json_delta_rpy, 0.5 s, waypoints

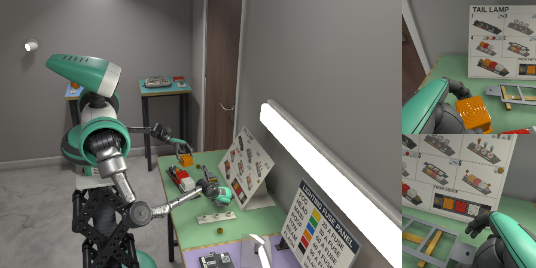R 521 -178 50, 6 49 -87, 99 -11 0, 53, tips 15 13 124, 24 81 125, 7 81 126, -10 40 66, -21 39 60. L 434 154 97, 19 -55 -81, -95 -31 -1, 50, tips 15 -14 124, 23 -79 125, 7 -79 125, -10 -43 56, -22 -42 51. Base. Camera 9 -1458 1124, 27 84 -46, 96 -29 2

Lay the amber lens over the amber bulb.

{"right": {"thumb": {"thumb_x": -0.3, "thumb_y": -0.4, "thumb_z": 0.2}, "index": {"index_x": -0.3, "index_y": 0.1, "index_z": 0.1}, "ring": {"ring_x": -0.1, "ring_y": 0.6, "ring_z": 0.1}, "little": {"little_x": 0.3, "little_y": 0.0, "little_z": 0.1}}, "left": {"position": {"x": -54.0, "y": -21.3, "z": -22.7}, "rotation": {"roll": -0.4, "pitch": 0.3, "yaw": -8.6}, "grip": 0.37, "thumb": {"thumb_x": 1.3, "thumb_y": -19.4, "thumb_z": -2.9}, "index": {"index_x": -0.8, "index_y": 9.9, "index_z": -1.1}, "middle": {"middle_x": -0.2, "middle_y": 10.0, "middle_z": -2.0}, "ring": {"ring_x": -0.1, "ring_y": -0.2, "ring_z": -0.1}, "little": {"little_x": 0.4, "little_y": 0.0, "little_z": -0.1}}}
